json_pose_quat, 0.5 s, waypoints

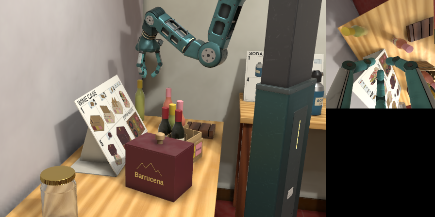R 454 44 242, 0 0 -100, -92 40 0, 29, tips 0 -23 152, 20 12 152, -19 11 152. Base. Camera -564 1162 537, 61 -74 -28, -76 -64 2
{"arm": {"position": [0.454, 0.044, 0.242], "rotation": [0.000, -0.549, 0.836, -0.002], "gripper": 0.029, "thumb": [0.000, -0.023, 0.152], "index": [0.020, 0.012, 0.152], "middle": [-0.019, 0.011, 0.152]}, "base": [0.000, 0.000, 0.000]}

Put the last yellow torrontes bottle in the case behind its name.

{"arm": {"position": [0.469, 0.034, 0.238], "rotation": [0.000, -0.456, 0.890, -0.001], "gripper": 0.034, "thumb": [0.000, -0.025, 0.152], "index": [0.022, 0.013, 0.152], "middle": [-0.022, 0.012, 0.152]}}
